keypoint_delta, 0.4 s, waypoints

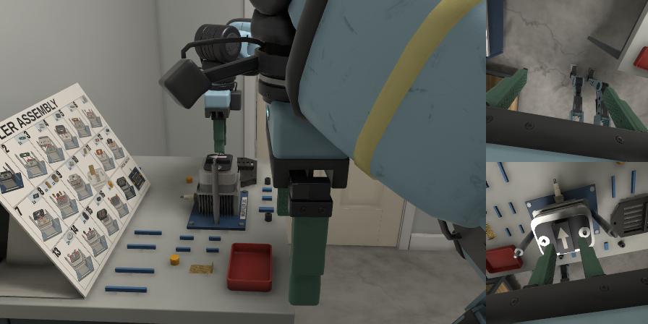R -49 309 832, 0 100 0, 5 0 100, 33. L 42 190 287, 0 100 0, 1 0 100, 110. Base. Camera 471, 0 39 92, 100 0 0

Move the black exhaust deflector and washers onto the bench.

R496524496499500500499500500 L500500500 B500500500
